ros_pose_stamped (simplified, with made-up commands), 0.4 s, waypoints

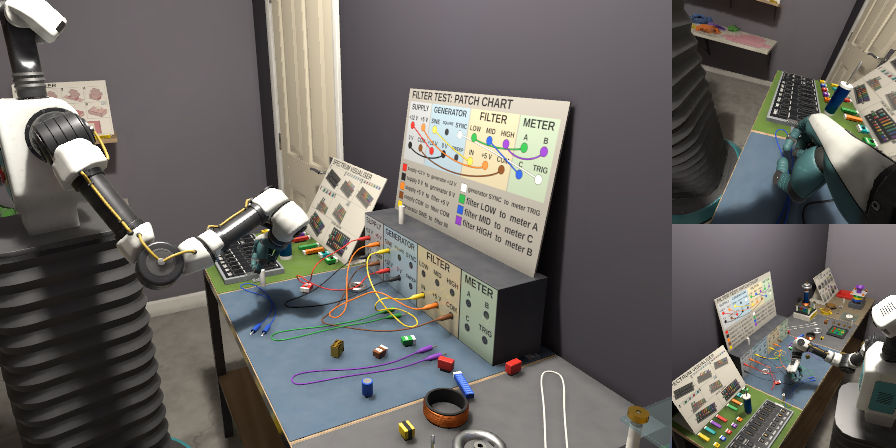R 389 -250 97, -36 22 -91, 39 92 7, 3, tips 18 34 106, 18 60 108, 6 43 74, -10 40 66, -21 39 60. Base. Camera -167 -1394 637, 56 77 -32, 80 -60 -3
pose: {position: {x: 0.3890, y: -0.2500, z: 0.0968}, orientation: {x: -0.187, y: -0.959, z: -0.073, w: 0.200}}
gripper: {position: 0.0033}
thumb: {thumb_x: 0.0177, thumb_y: 0.0335, thumb_z: 0.1061}
index: {index_x: 0.0180, index_y: 0.0602, index_z: 0.1081}
middle: {middle_x: 0.0063, middle_y: 0.0434, middle_z: 0.0743}
ring: {ring_x: -0.0101, ring_y: 0.0399, ring_z: 0.0663}
little: {little_x: -0.0211, little_y: 0.0388, little_z: 0.0598}
base: {forward: 0.0000, left: 0.0000, turn_left: 0.000}

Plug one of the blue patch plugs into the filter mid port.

pose: {position: {x: 0.3895, y: -0.2492, z: 0.0963}, orientation: {x: -0.190, y: -0.959, z: -0.074, w: 0.199}}
gripper: {position: 0.0031}
thumb: {thumb_x: 0.0178, thumb_y: 0.0340, thumb_z: 0.1064}
index: {index_x: 0.0183, index_y: 0.0596, index_z: 0.1076}
middle: {middle_x: 0.0063, middle_y: 0.0436, middle_z: 0.0746}
ring: {ring_x: -0.0102, ring_y: 0.0400, ring_z: 0.0664}
little: {little_x: -0.0208, little_y: 0.0387, little_z: 0.0597}
base: {forward: -0.0259, left: -0.0477, turn_left: 0.098}
